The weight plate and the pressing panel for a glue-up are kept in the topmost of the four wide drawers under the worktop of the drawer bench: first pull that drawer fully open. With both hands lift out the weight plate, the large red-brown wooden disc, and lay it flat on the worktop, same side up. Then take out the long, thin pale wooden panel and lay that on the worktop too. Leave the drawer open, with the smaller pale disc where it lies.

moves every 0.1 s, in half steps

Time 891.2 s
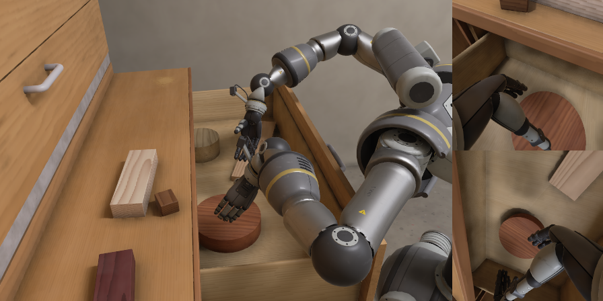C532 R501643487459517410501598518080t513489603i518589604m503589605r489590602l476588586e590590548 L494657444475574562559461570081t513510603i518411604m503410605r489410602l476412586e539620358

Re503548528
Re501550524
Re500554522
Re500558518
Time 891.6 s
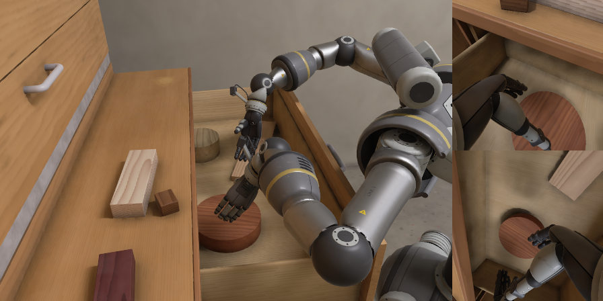C532 R501643487459517410501598518080t513489603i518589604m503589605r489590602l476588586e591601554 L494657444475574562559461570081t513510603i518411604m503410605r489410602l476412586e539620358

Re498564514
Re498564510
Re496566506
R499500498e496566500
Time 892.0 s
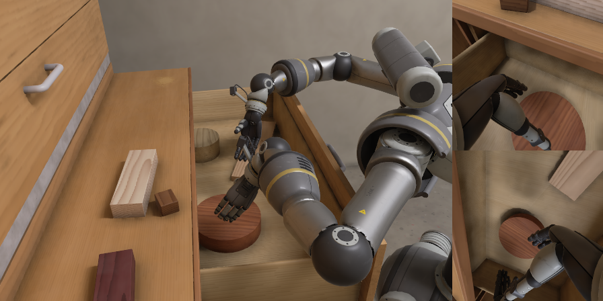C532 R501643487459517410501598518080t513489603i518589604m503589605r489590602l476588586e590615556 L494657444475574562559461570081t513510603i518411604m503410605r489410602l476412586e539620358

R501502497e495568494
R503508496504500503500e500550496 L494506496
R504522494508502507500 L484516495502502499500
R506536490512504512500 L476526492502504499500
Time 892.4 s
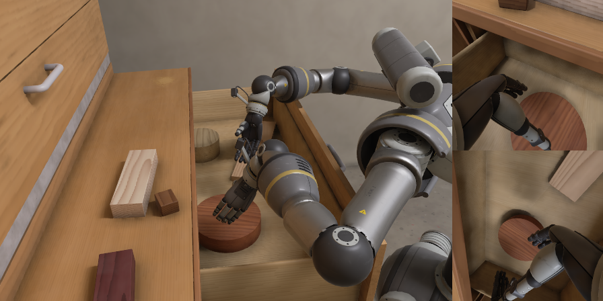C532 R501645487458518411499598521080t513489603i518589604m503589605r489590602l476588586e590625556 L492659444476574563560460570081t513510603i518411604m503410605r489410602l476412586e540620358

R510548488516504514500 L469532491
R512558488520506517500 L466542490501504502500
R513566485523508520500 L469552491502506499500
R513570485520506517500 L479556493502504499500
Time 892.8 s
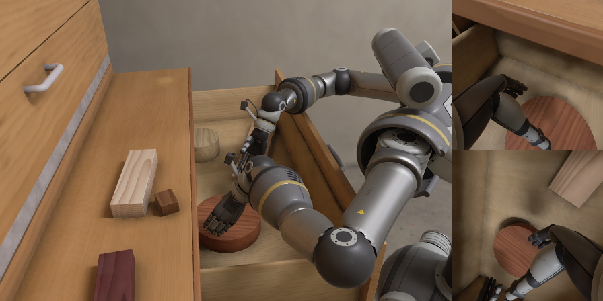C532 R503658484451525417488593535080t513489603i518589604m503589605r489590602l476588586e592627557 L485668442479574564562460567081t513510603i518411604m503410605r489410602l476412586e540620357

R510574488514504511500 L490556498
R504574494508502507500 L498556501
R501570497504500503500 L500550500
R500502500500500500500 L500484500
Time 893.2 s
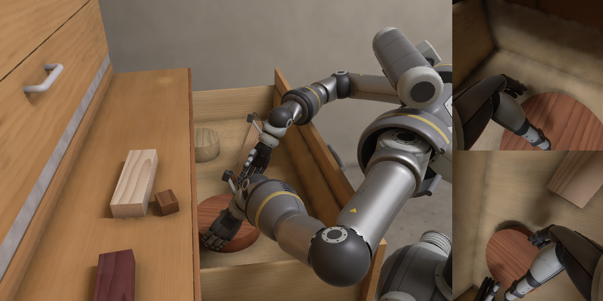C532 R504666483448527419483590541080t513489603i518589604m503589605r489590602l476588586e592630557 L484679442479573565563459567081t513510603i518411604m503410605r489410602l476412586e538621359

hold
hold
hold
hold
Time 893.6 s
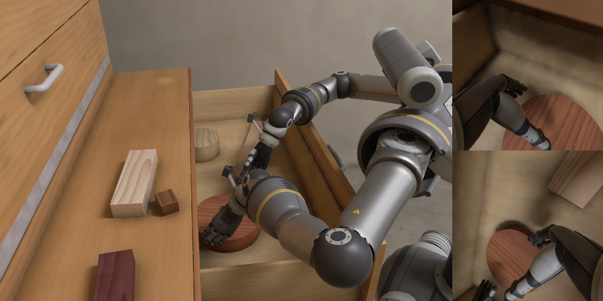C532 R504666482448527419483589541080t513489603i518589604m503589605r489590602l476588586e592630557 L484675441479573565563459567081t513510603i518411604m503410605r489410602l476412586e540621358

R498502501500500500500e498488501
Re496476500
Re496468500
Re497470499 L500498500
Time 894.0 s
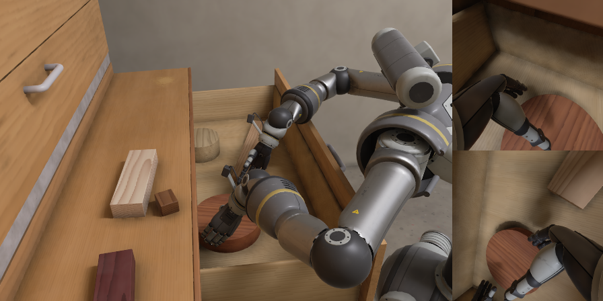C532 R504666483448527419483589541080t513489603i518589604m503589605r489590602l476588586e592626557 L484675442479573565563459567081t513510603i518411604m503410605r489410602l476412586e540621358

L500500500
hold
hold
hold
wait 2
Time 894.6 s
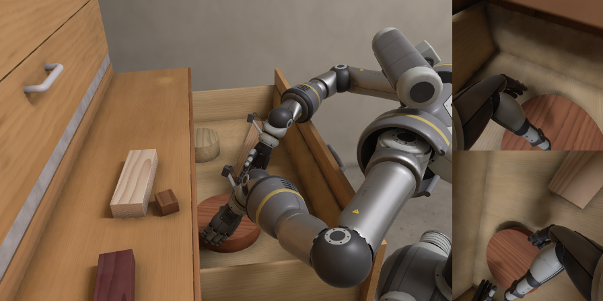C532 R504666482448527419483589541080t513489603i518589604m503589605r489590602l476588586e591624557 L484675442479573565563459567081t513510603i518411604m503410605r489410602l476412586e539621358

hold
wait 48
R496498502497498495500 L500500500499500498500
R493496504495498489500 L502500499498498496500
R489496505493496486500 L503500501497496495500
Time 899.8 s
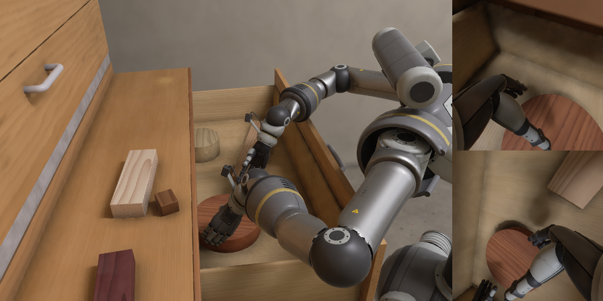C532 R503666483449528418486591539080t513489603i518589604m503589605r489590602l476588586e591624557 L484676442479574564561459567081t513510603i518411604m503410605r489410602l476412586e539621358

R487494506493494481500 L503498501497494495500
R484494508490494476500 L501498502496494493500
R484492508488494475500 L503500501498494492500
R486492507489494479500 L502500499496494493500
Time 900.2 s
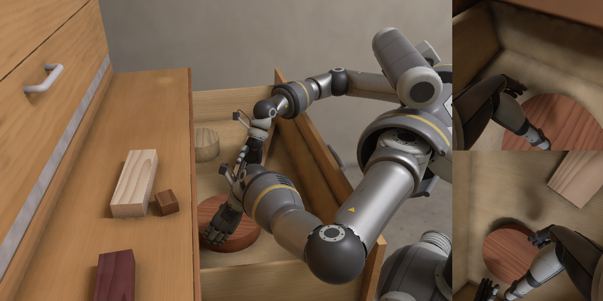C532 R500665485458529414500595532080t513489603i518589604m503589605r489590602l476588586e588626553 L485675442480576562556457571081t513510603i518411604m503410605r489410602l476412586e537621360

R487492506491494482500 L502498499497496495500
R489496505492494484500 L503500501497496495500
R491498504494496487500
R495498503 L500500500499498498500
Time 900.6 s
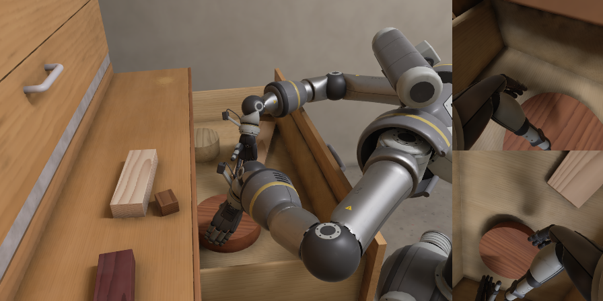C532 R498664486465528411511596526080t513489603i518589604m503589605r489590602l476588586e585627548 L485675442481578559552457573081t513510603i518411604m503410605r489410602l476412586e536621361

hold
hold
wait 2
R500500500
Re498470501
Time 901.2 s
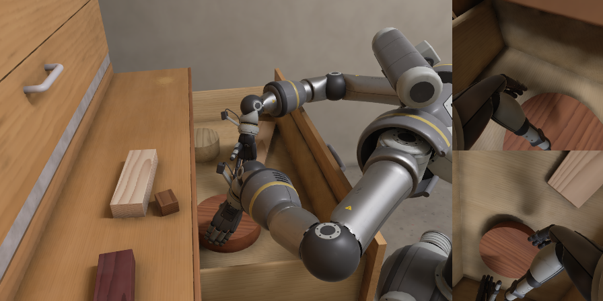C532 R498663486466528411511596526080t513489603i518589604m503589605r489590602l476588586e584627548 L485675441481578559552457574081t513510603i518411604m503410605r489410602l476412586e536621361

Re496446500
Re496442496
Re494446492
Re494446487
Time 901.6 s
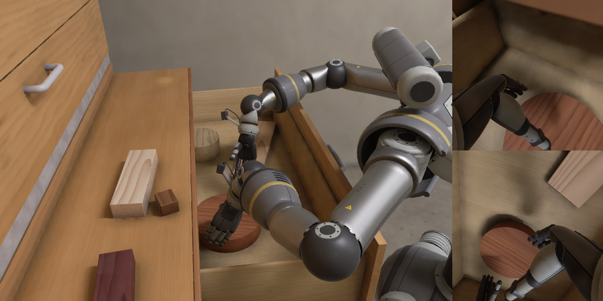C532 R498663485465528411511596526080t513489603i518589604m503589605r489590602l476588586e584615547 L485675441481578559552457574081t513510603i518411604m503410605r489410602l476412586e536620361

Re495450485
Re493452481
Re494454479
Re492456475
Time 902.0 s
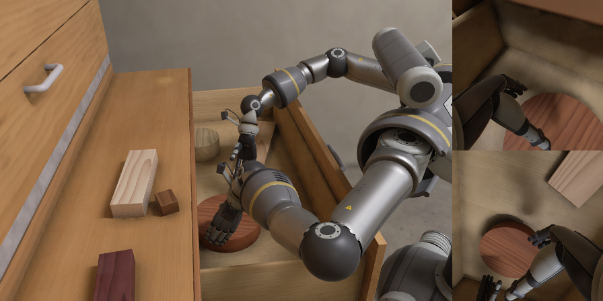C532 R498663485466528411511596526080t513489603i518589604m503589605r489590602l476588586e582604543 L485675442481578559552457574081t513510603i518411604m503410605r489410602l476412586e536620361

Re495468480
hold
hold
hold
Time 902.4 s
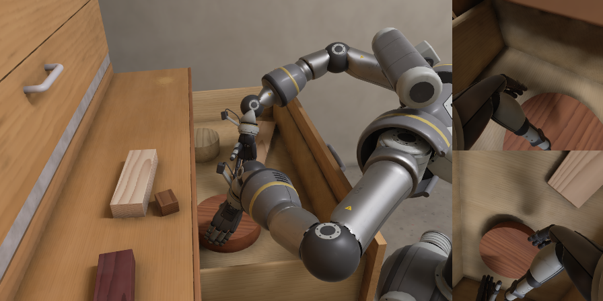C532 R498663485466528411511596526080t513489603i518589604m503589605r489590602l476588586e582600541 L485675441481578559552457574081t513510603i518411604m503410605r489410602l476412586e536621361

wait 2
R501502502
R500512500 L500508500
R500524500e496526506 L500516500
R500532500e499538512 L500522500
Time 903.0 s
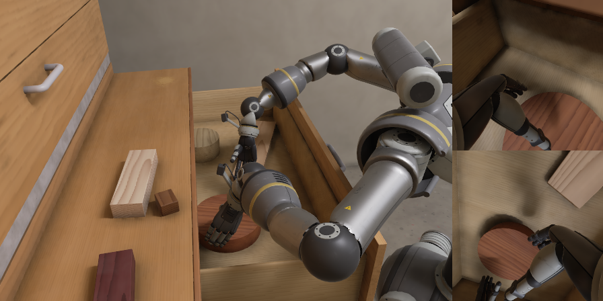C532 R498665485466529411511596526080t513489603i518589604m503589605r489590602l476588586e581603542 L485676441481578559552457574081t513510603i518411604m503410605r489410602l476412586e536621361

R499534503e498540510 L500522500
R500530500e498532505 L500520500
R501526497e497526504 L500516500
R500516500 L500510500
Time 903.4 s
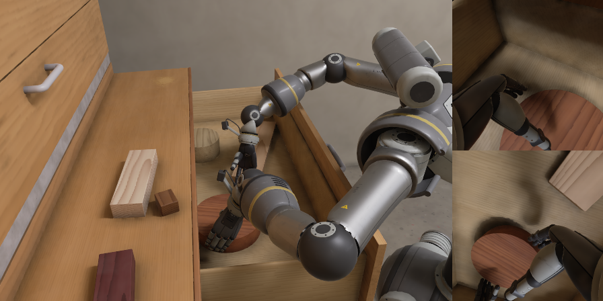C532 R498673485466528411511596526080t513489603i518589604m503589605r489590602l476588586e581610543 L485681441481578559552457574081t513510603i518411604m503410605r489410602l476412586e535621362

hold
hold
hold
hold
hold
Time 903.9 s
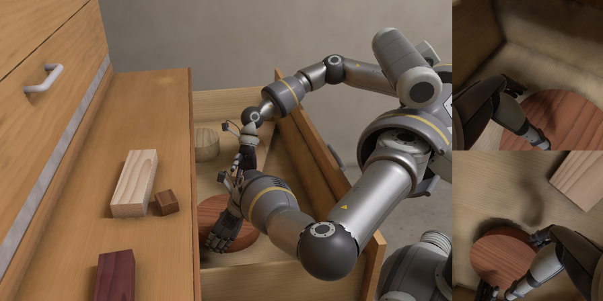C532 R498673486466528411511596526080t513489603i518589604m503589605r489590602l476588586e581611543 L485682441481578559552457574081t513510603i518411604m503410605r489410602l476412586e535621362

hold
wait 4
Re496488493
Re495476485
Re493472481
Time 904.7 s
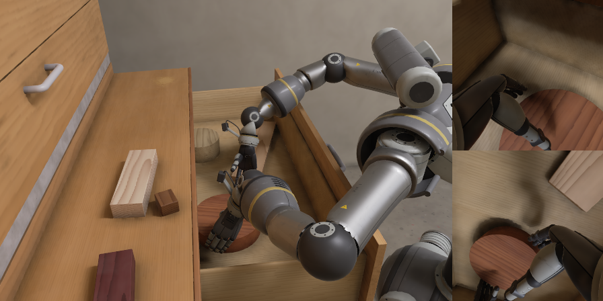C532 R498673486466528410511596526080t513489603i518589604m503589605r489590602l476588586e581608542 L485682441481578559552457574081t513510603i518411604m503410605r489410602l476412586e535621362

Re492472479
Re491474478
Re494476479
hold
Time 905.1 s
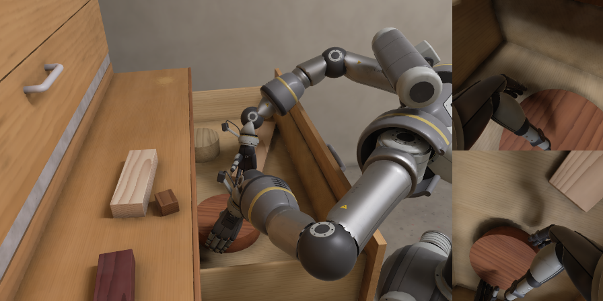C532 R498673486466528410511596526080t513489603i518589604m503589605r489590602l476588586e579602537 L485682441481578559552457574081t513510603i518411604m503410605r489410602l476412586e535621362

hold
hold
hold
hold
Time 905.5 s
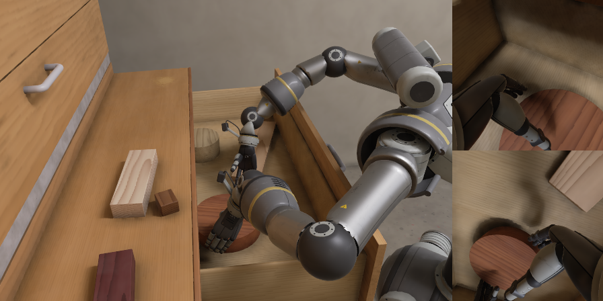C532 R498673486466528411511596526080t513489603i518589604m503589605r489590602l476588586e579602537 L485682441481578559552457574081t513510603i518411604m503410605r489410602l476412586e535621362

hold
hold
R500512500 L501506502
R500524500e497526508 L501510502
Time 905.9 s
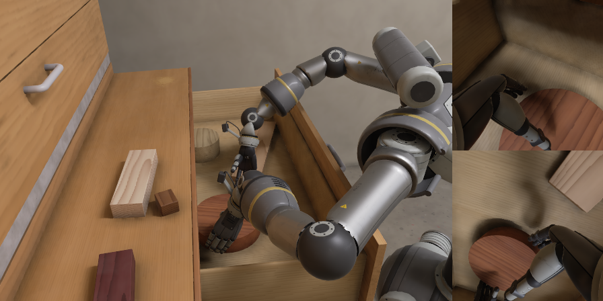C532 R498675485466529411511596526080t513489603i518589604m503589605r489590602l476588586e579602537 L485683442481578559552457574081t513510603i518411604m503410605r489410602l476412586e535621362

R499528498e498532510 L502512504
R497524495e497528504 L503510510
R493512481e492522493 L507504519
R489504470e491520487 L512502528
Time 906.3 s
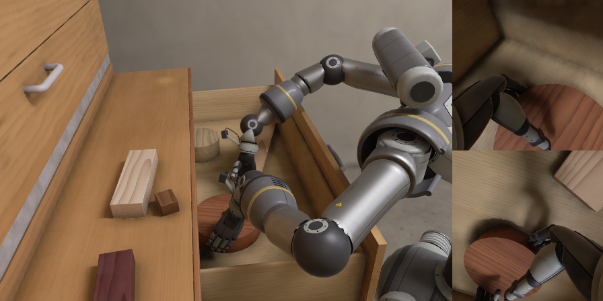C532 R497679483466529410511596526080t513489603i518589604m503590605r489590602l476588586e578609538 L486684445481578559552457574081t513510603i518411604m503410605r489410602l476412586e533621364

R488502466e489518483 L514502533
R488500463e489518483 L514500533
R491502464497500499500e490518485 L512502528i500506503m500506502
Rm502492503e493514490 Li499511505m500511503r500507503
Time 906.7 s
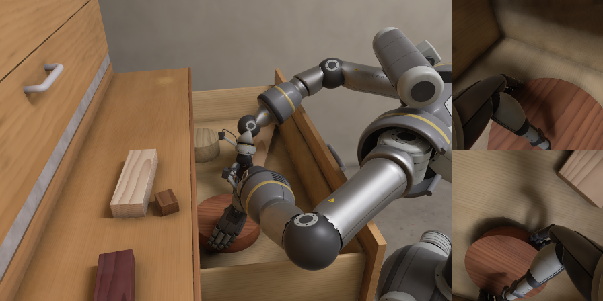C532 R496679481466533412514594530080t513489603i517592603m502597602r489592602l476588586e577610535 L488684447480579557551459576081t513510603i518401600m504401603r490403599l476412586e529621367

Ri500496502m502490504r501497500 Li499514506m499514504r500510503
R495504471m502488504 Li499516507m499516504r500512504
Ri501494502m502487504r501496501 L505500520i499518507m499517504r499513504
R495502471m502486504 Li499520507m499519504r499514504
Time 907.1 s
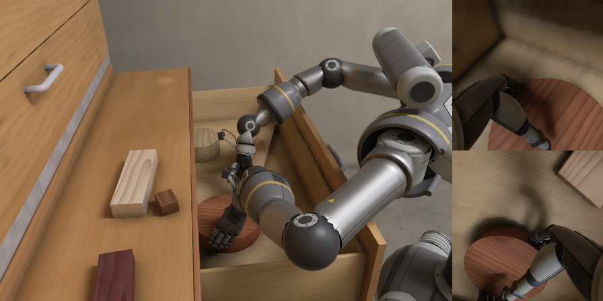C532 R496679481466534412514594531080t513489603i517591603m502596603r489591601l476588586e577610535 L487684447480580557551459576081t513511603i518403601m504402603r490404600l476412586e529621367

R495498471i501494502m503485504e500522504 L508496521i499521507m499520503r499515504
R495494471m503484504r501496501e502524508 L509492522i499522507m500521503r500515504
R496490470i500494502m502482505e501518506 L507488523i499523507m500522503r500515504
R496482469m502480505e502512504 L507480523i500524507m501522503r501515504
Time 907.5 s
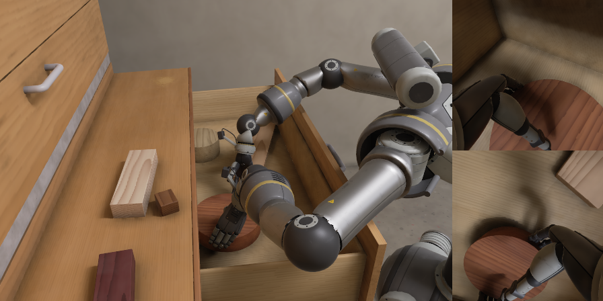C532 R496678481466534412514594531080t513489603i519592603m504598603r490592601l476588586e577611536 L487683447480580556550459576081t513510603i517407602m503406604r488408601l476412586e529621367

R496472469i499493503m501478505r500495502e503510505 L507472523i500524507m501522503r501515504
R495462467i499491503m500475504r500493503e504510507 L507466523m501521502
R496454466i498489504m500473504r499492503e504508507 L509460522i501522505m501521502
R496452466i498487504m500470504r499491503e504506507 L509458522i501522505
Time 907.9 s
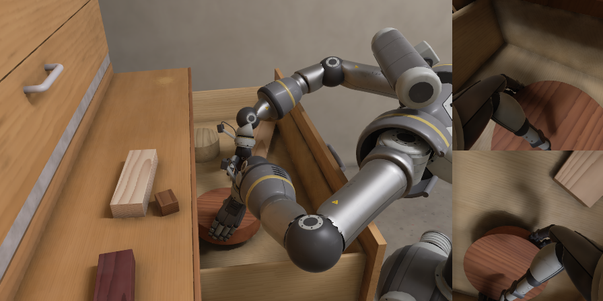C532 R496672482466535413514594532080t513489603i519594602m504600603r490594601l476588586e578610538 L487676447479580556550459576081t513510603i517409604m503409605r489410603l476412586e530620366

R496464466i498486505m500468504r499490503 L510470524m501521501r501512502
Ri498486504m500467503r500489503 Li500523505m501521501r501512502
Ri498485504m500466502 Lr501512502
Ri498485505m500464502r500489503 Lm500522501
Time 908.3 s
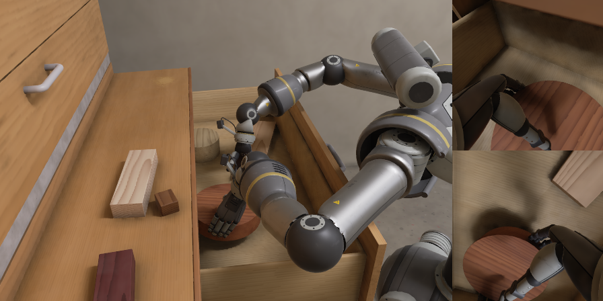C532 R496670482466535413514594532080t513489603i518592603m504597603r489592601l476588586e579609539 L487674447479580556550459576081t513510603i518410604m503409605r489411602l476412586e531620366

Ri498485504m500464501 Li500523505
R495490462i498485504m500464501 L510496524r501511502
Ri498485504m500464501 Li500524505m501522501
Rr501492502
Lr501510502
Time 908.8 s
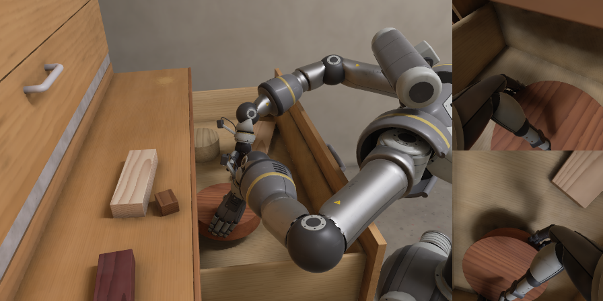C532 R496669482466536413514593533080t513489603i518589604m503594604r489589602l476588586e579609539 L487673447479580556550459577081t513510603i518410604m504410605r490411602l476412586e531620365

hold
R496488462 L510494529508508498500
R506470472485504505500m500466500r501494502e512506519 L514478542508512498500i499524505m500522501r501509502
R518450487485510505500e525500541 L520456555508516498500
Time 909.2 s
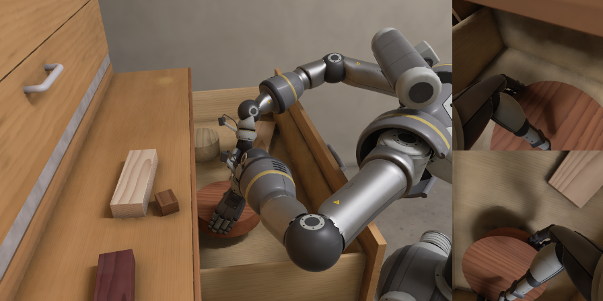C532 R497666484464536414515593532080t513489603i517589604m503594604r489589603l476588586e580608541 L488671449481580557552459575081t513510603i518410604m503410605r490411602l476412586e530620366

R527430500483516506500m501465500r502494502e537482553 L528436569508522498500i499525505
R532416506486518507500r502495501e544462552 L529424577508524498500
R534406510486520507500e550446547 L533418584506526499500r501509501
R536404513484520508500 L536416585506528499500m501523501r500508501
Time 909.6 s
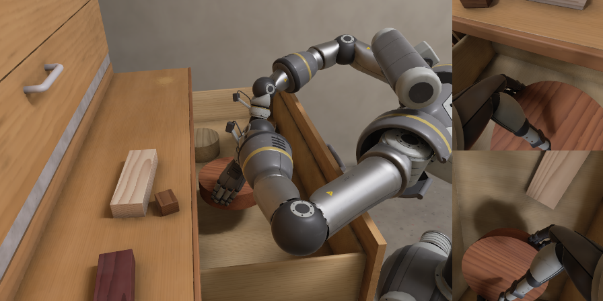C532 R506651494453536420519593530080t513489603i518589604m504594604r490589602l476588586e591598553 L492654460488580559562460568081t513510603i518410604m503410605r490411602l476412586e525617372

R534404514484520508500e556462541 L537414587507528496500
R531402513487520509500m500465500r501495501e556468537 L537414587507528496500i500526505
R529402514487520509500r501496501e554474533 L538414586507528496500r501508502
R528404515485520510500e554490536 L540416585507528496500
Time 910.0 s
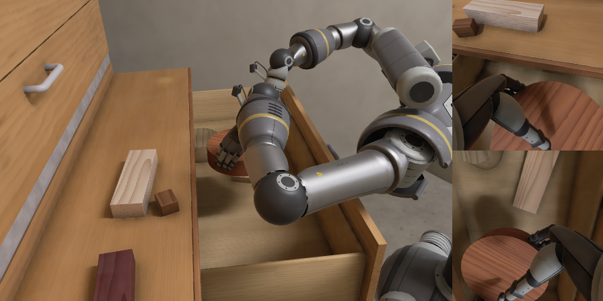C532 R516632505441537428524593527080t513489603i518589604m503594604r490589602l476588586e605588562 L496635474498580560571459557081t513510603i518410604m504409605r490410602l476412586e518609383

R526404516486520512500e550508538 L541416587507528496500m500524501
R521402516486522512500e540514531 L537416587507530496500
R497406508487526513500e517514516 L511420581507534496500i499527505r500508502
R465420497487528513500r501496502e486514498 L482434572506536495500
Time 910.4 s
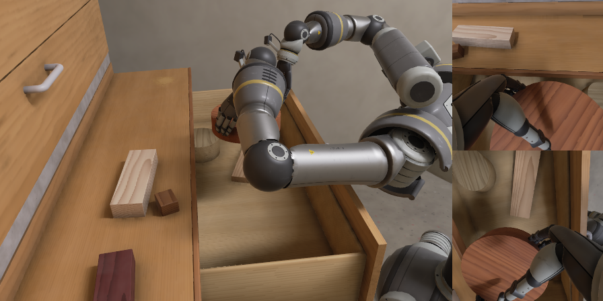C532 R521614514429536439528593523080t513489603i518590604m503594604r489589602l476588586e615588568 L497618487509580559580459543081t513511603i518410604m503409605r490410602l476412586e513600395

R425452479487528513500e446520478 L446464549506534495500i499527504
R396478462489524514500r501496501e422514456 L421490530506532495500i499528504m500525501
R382492451490522516500 L411504520504530496500
R380494452490522516500 L412504517505528497500e489510528
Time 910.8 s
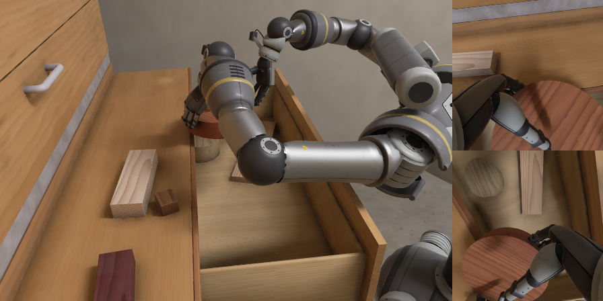C532 R503612512420536453532593518080t513489603i518590604m503595604r489590602l476588586e603588560 L475616489520580556586459529081t513511603i517409603m503408605r489410602l476412586e512600400

R381494454490524516500 L415504518507528496500e486510538
R381496454490524516500 L414506520506528495500i500530505m501527501e487506546
R381496454492522515500i499486504r501496501 L416506520504528496500m501527500r501508503e486504561
R386496459493522517500 L425504520504528496500i500531505
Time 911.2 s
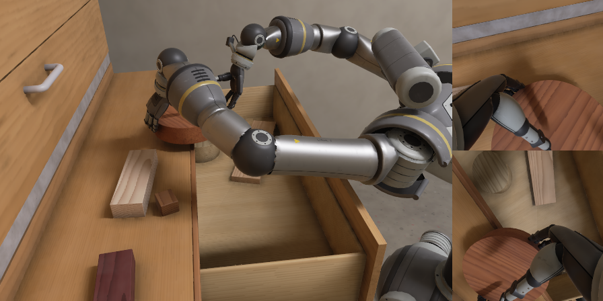C532 R485613507414537464534593513080t513489603i518589604m504594604r489590602l476588586e587589543 L453617488527580554590459516081t513511603i517409603m503408605r489410602l476412586e509601410

R403504463493518517500i499486504 L445512520504524494500
R422512469493512517500 L470520524504518494500i500532505m501528500r501508502
R448520477494508519500r501497502 L497528526
R465522479 L519530524504510496500i500533505m501529500
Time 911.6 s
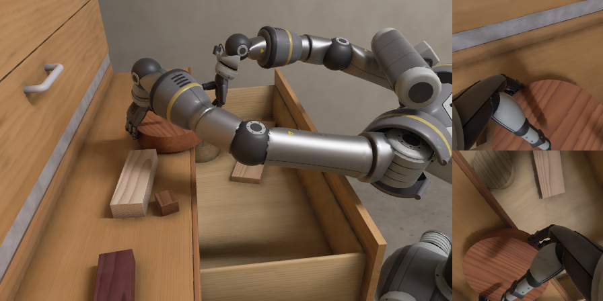C532 R473618505411537472535593510080t513489603i518589604m504595604r490590602l476588586e578593529 L440622488532580551591458509081t513511603i518409603m503408605r490410603l476412586e508602420

R473508482 L528516524r501508501
R476498483m499465500 L529504523
hold
Rr501497500 Lm500530500
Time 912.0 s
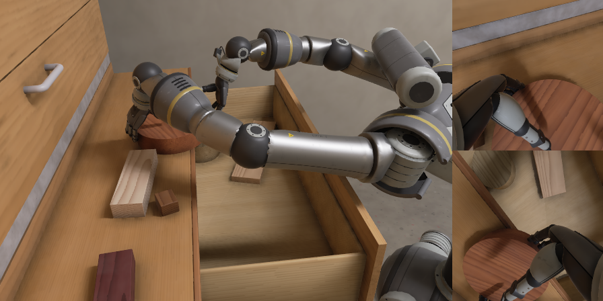C532 R473619505411536472535593510080t513489603i518587605m504592603r490589603l476588586e578594530 L440624488531580551591460508081t513511603i518409603m504409605r490410602l476412586e507603419

Ri498489503 Lm500530499
Rr501498500
Rm499468501
Ri499491502r501499500 Lm501530499
hold
Ri499492502r501500500 Lm501531499r500507502
Rm499469502
Ri499493502
hold
Ri499494501m500469502
Li500533504
Rm500469503r500499500
Lr500506501
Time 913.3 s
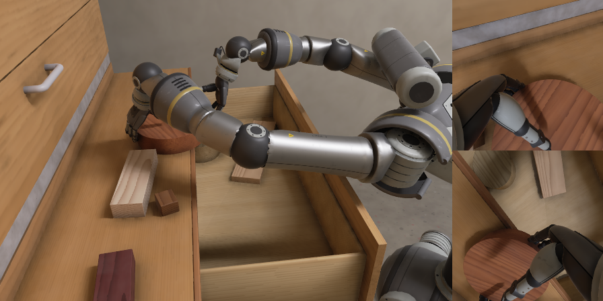C532 R473619505411536473535593510080t513489603i517587605m503593604r490590602l476588586e578594530 L440624488531580551591460508081t513511603i518409604m504409605r490410602l476412586e507603419

Ri500495501
Rm500470503r500499501
R483496484 L521500521
R496498491r500499501 L507500514
R509496500i499496501m499470502 L493498508i499531504m500530499
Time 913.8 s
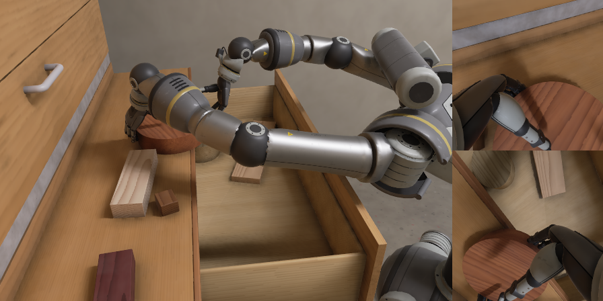C532 R474620505410534472533594509080t513489603i517584606m503590606r490589603l476588586e579593533 L438624488533580551591459507080t513511603i518417606m504418606r490415603l476412586e507603421

R519490506i500498500 L485494501i499526503r500499500
R524486508i500502499r500501499 L485484496i499518501m500517498r500495499
R526490507i501507498m500483499e522504540 L488474495i500509500m500507499
R529494517i501508498m501493500e523510542 L495468498i500500501m500498501r500496499
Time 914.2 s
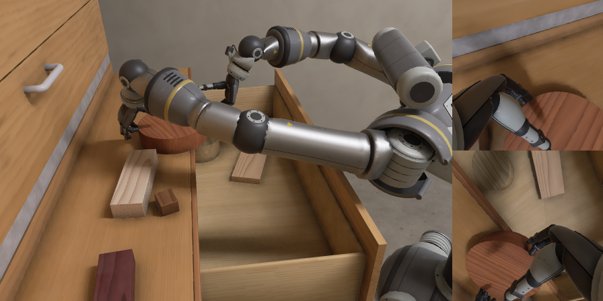C532 R479618506409530472529596508071t513489603i517582606m503565606r490590602l476588586e585592542 L435621487535578551590457504062t513511603i517435608m504437605r490412603l476412586e508600429

R532496529i501507498m501515501 L501464502i500491500m500487502
R543494537m501521500 L516458505496500502500i500479498m500478501
R554490542i500502499m500520499 L537456511493498508500i500480496m500479499
R560490548m500514498 L555468517488498512500i500485496m500486499
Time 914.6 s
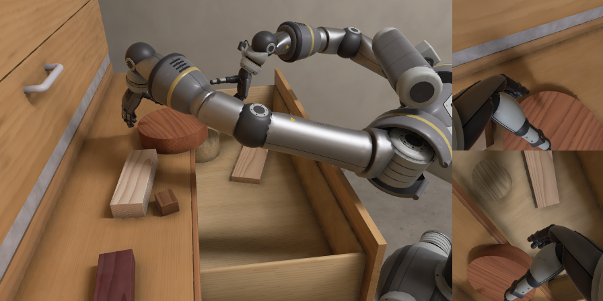C532 R490616516408528472528596507080t513489603i518588605m503584607r490590602l476588586e593592553 L440612489532582548592460507081t513511603i517418606m504415606r490410602l476412586e509596428

R561492550 L569492522486498516500m500493499
R559494551m500504499 L575508525485500519500e499508445
R565492555499498498500 L584512530481500521500
R577488560 L596512535478498522500
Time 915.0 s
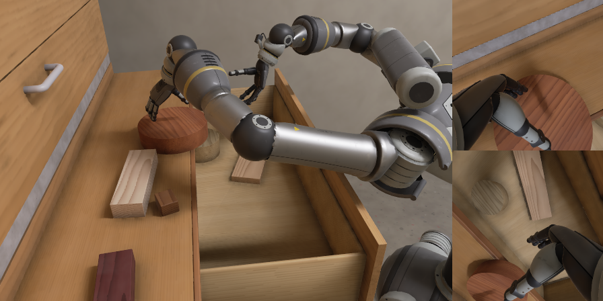C532 R505615528409529471528596507080t513489603i518585605m503590605r490590602l476588586e606593565 L457614494518591537596476512081t513510603i517414605m504410605r490410602l476412586e509596416

R584486565500498500500e583502550 L605512535477498525500
R583488564500496500500e588504546 L604514533477500525500
R581490560500494500500e587508540 L600520531478500524500
R584490561500494500500 L597524530478498522500
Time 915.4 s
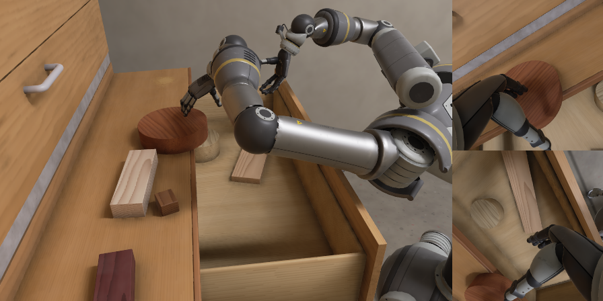C532 R523612542409528469527596508080t513489603i518585605m503590605r490590602l476588586e626594575 L479618501499598520599498516081t513510603i517414605m504410605r490410602l476412586e510593417

R586486560500494500500 L590522524479498521500
R586488560499494498500 L582522517483500520500e503488541
R583488559499494498500 L563524511485500514500e504488534
R583490559500494500500 L545520509489498510500e509476527
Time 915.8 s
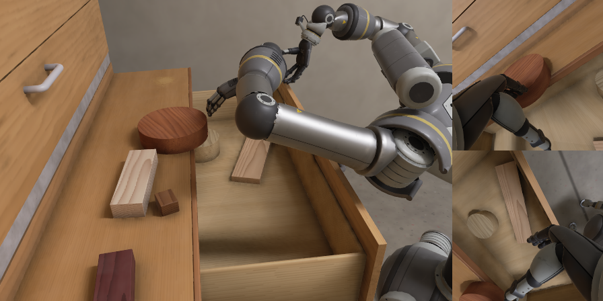C532 R542609555411529465527596509080t513489603i518585605m503590605r490590602l476588586e645598580 L495623504485599508598514516081t513510603i517414605m504410605r490410602l476412586e511589425

R585486558500494500500 L527508505494498505500e511474517
R585488558502494499500 Le504492507
R583488559502492499500
R582490562499494498500e564530497
